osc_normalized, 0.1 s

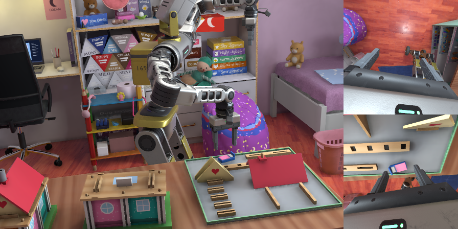R 316 -279 887, 0 -1 -100, -84 -54 0, 68. L 363 420 1151, 0 0 -100, 0 -100 0, 110. Base. Camera 518 -1765 1608, -25 90 -36, 97 24 -6

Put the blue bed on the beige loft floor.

[0.009, 0.023, -0.045, 0.007, -0.006, 0.018, -0.24, 0.000, 0.000, 0.000, 0.000, 0.000, 0.000, -1.00, 0.000, 0.000, 0.000]
